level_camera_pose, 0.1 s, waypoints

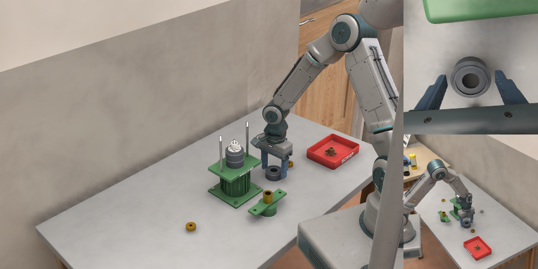R 193 912 1275, -1 100 0, -68 0 74, 72. Camera 1719, -3 51 86, 100 6 0
R548728569499600500432500574072

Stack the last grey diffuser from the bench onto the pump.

R548728569499600500432500574032
